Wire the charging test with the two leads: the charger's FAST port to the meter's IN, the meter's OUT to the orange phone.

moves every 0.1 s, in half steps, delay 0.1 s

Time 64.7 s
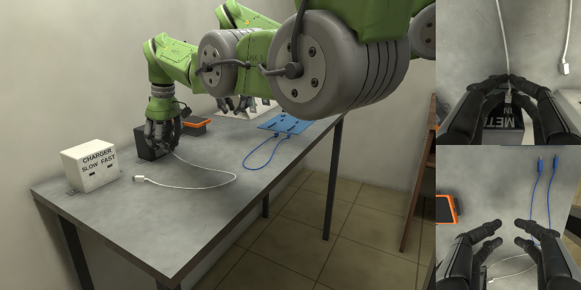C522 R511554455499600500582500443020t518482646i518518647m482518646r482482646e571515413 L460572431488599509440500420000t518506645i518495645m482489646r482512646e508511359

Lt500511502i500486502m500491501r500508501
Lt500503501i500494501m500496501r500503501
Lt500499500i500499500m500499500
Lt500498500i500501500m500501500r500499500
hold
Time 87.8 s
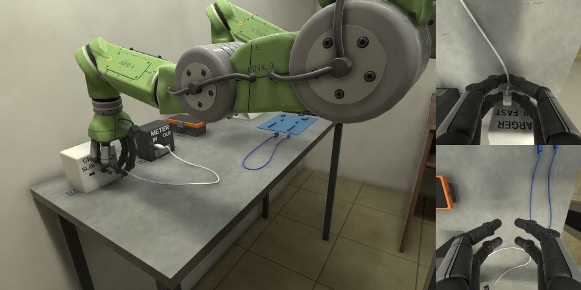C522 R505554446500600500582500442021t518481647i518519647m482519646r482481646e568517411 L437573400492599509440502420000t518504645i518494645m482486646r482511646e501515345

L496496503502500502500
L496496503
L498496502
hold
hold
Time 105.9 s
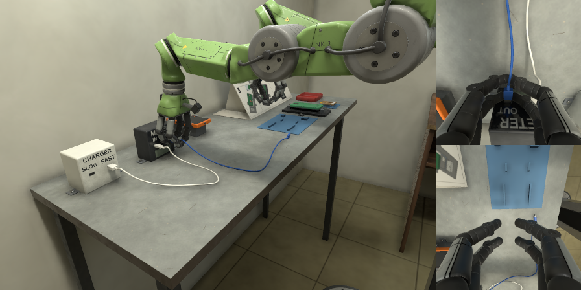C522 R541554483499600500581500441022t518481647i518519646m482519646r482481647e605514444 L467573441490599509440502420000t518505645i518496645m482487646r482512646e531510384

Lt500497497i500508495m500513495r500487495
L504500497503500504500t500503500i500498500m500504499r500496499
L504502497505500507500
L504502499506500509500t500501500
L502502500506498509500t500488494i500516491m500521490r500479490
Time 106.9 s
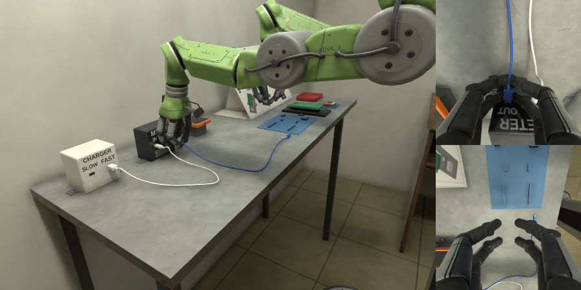C522 R542554482499600500581501441022t518481647i518519646m482519646r482481647e605514444 L466574442484598514441502419000t518505644i518496644m482487646r482512646e534513382

hold
L495496505i500537472
Lt500474484
hold
hold
Li500538472
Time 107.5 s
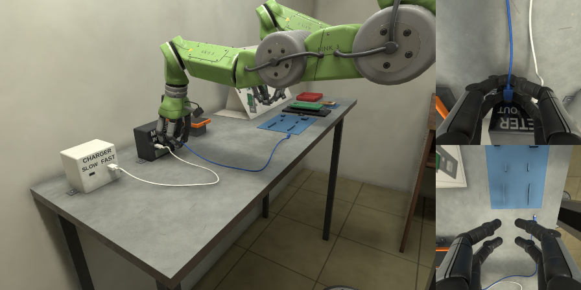C522 R542554482499600500581501441022t518481647i518519646m482519646r482481647e605514444 L466574442484598513441501419000t519505644i518496644m482487646r482512646e533513383

hold
hold
L498496502
L500498500i500537472m500540473r500460473
L502498500t500483490i500527482m500531482r500469482
Lt500500499i500505496m500511495r500489495
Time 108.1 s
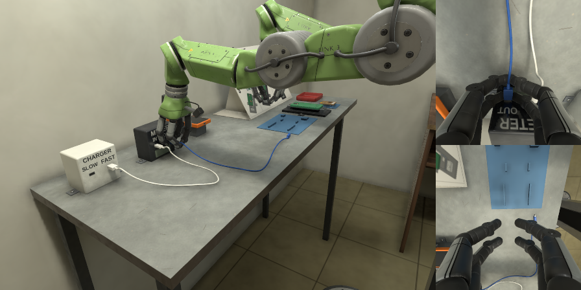C522 R541554483499600500581500441022t518481647i518519646m482519646r482481647e605514444 L466574442484598514441502419000t519505644i518496644m482487646r482512646e534513382

Lt500512502i500487501m500496500r500505500
Lt500514502i500484502m500493501r500507501
L502498500500500498500t500511502i500482503m500493501r500507501
L504498497i500492502
L509498492498500498500m500499500r500501500
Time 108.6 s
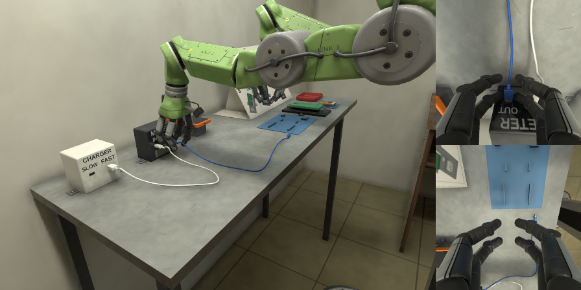C522 R541554483500600500581500441022t518481647i518519646m482519646r482481647e605514444 L466574442485598514441502419024t519519646i518479647m482480647r482520647e534513382

L516496487498500498500i500501500
L523496483497500496500
L525496481497500494500i500501500
L520498486
L511498492498500498500
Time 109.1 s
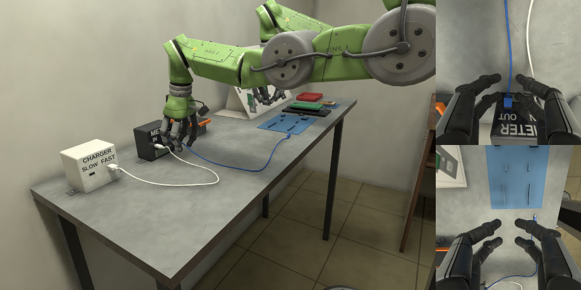C522 R541554482499600500581501441022t518481647i518519646m482519646r482481647e605514444 L471573438487599511441502419023t519519647i518480647m482480647r482520646e537513380

hold
hold
hold
hold
L504498497
hold
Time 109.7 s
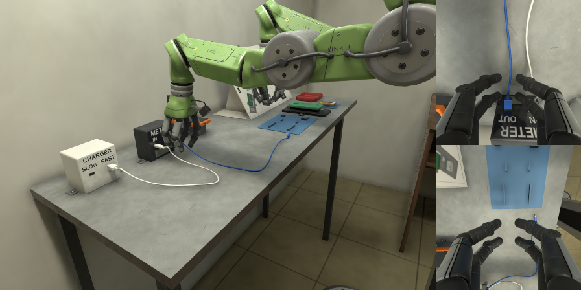C522 R541554483500600500581500441022t518481647i518519646m482519646r482481647e605514444 L471573438488599511441501419023t519519647i518481647m482480647r482520646e537513380

hold
hold
Lt500495500i500505500m500505500r500495500
hold
L502496498t500495500i500505500m500505500
Lt500495500i500506500m500505500r500495500
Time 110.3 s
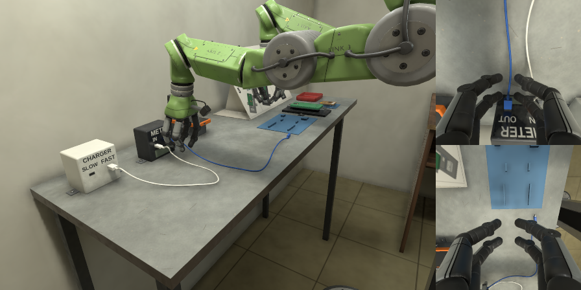C522 R541554483500600500581500441022t518481647i518519646m482519646r482481647e605514444 L471573438488599511441501419015t519515647i518484647m482484647r482516646e537513380

Lt500495500i500505500m500505500r500495500
L502500500t500495500i500506500m500505500r500495500
Lt500495500i500506500m500505500r500495500
Lt500495500i500506500m500505500r500495500
Lt500495500i500506500m500505500r500495500
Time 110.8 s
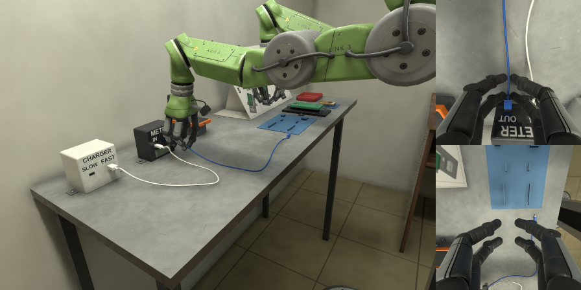C522 R541554482499600500581501441022t518481647i518519646m482519646r482481647e605514444 L472573438488599511441501419002t519509647i518491647m482490647r482510647e537513380

Lt500494500i500507500m500501500r500500499
L498496500t500493499i500508499r500500499
L494494503t500492496i500512495m500511496r500490496
L491494506t500480489i500528484m500527486r500473487
L487494508t500471481i500540470m500540473r500461475
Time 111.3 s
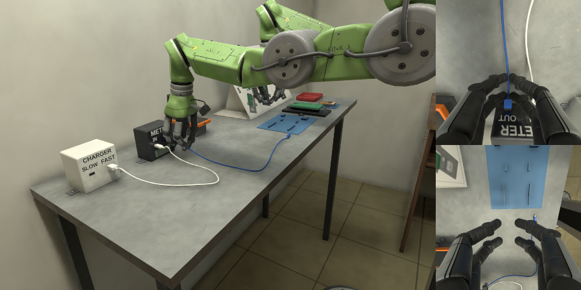C522 R541554482499600500581501441022t518481647i518519646m482519646r482481647e605514444 L471573438488599510441501419000t519507649i518493649m482491647r482509647e536512380

L486494511t500467477i500544463m500545465r500456467
L484494513i500543465
L487498508t500471480i500540468m500538471r500463472
Lt500470479i500541467m500539469r500462471
L489498508i500542466r500461470
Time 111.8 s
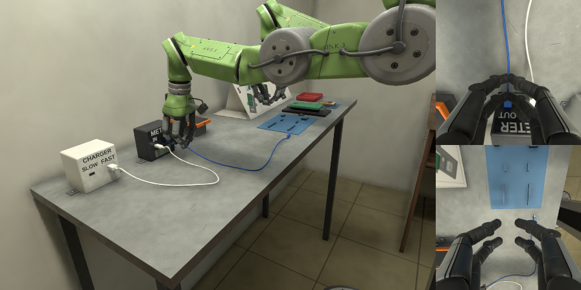C522 R542554482499600500581501441022t518481647i518519646m482519646r482481647e605514444 L470572439488599510441501419000t519504647i518496647m482496646r482504645e534512382

Lt499469478i500543465m500540468r500461469
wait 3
L493498505t500472481i500540470m500538472r500464474
L496498503t500486491i500523485m500521487r500480488
L502500500500500500500t500503498i500500497m500500498r500501499
L506500497t500509500i500491499m500491500r500509501
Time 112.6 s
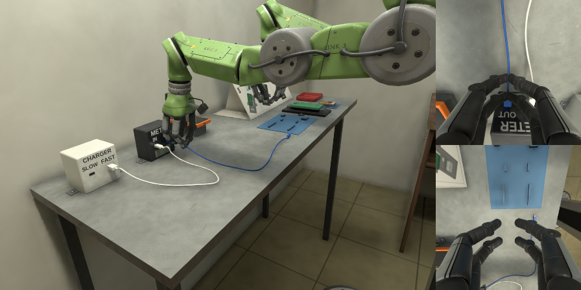C522 R542554482499600500581501441022t518481647i518519646m482519646r482481647e605514444 L470572439488599510441501419000t519505646i518495647m482495646r482504645e535512381

L505502495t500509500i500489500
Lt500508501i500490501r500507502
L504498497t500502500i500496501m500496501r500505501
Lr500502501
Li500501500r500501500
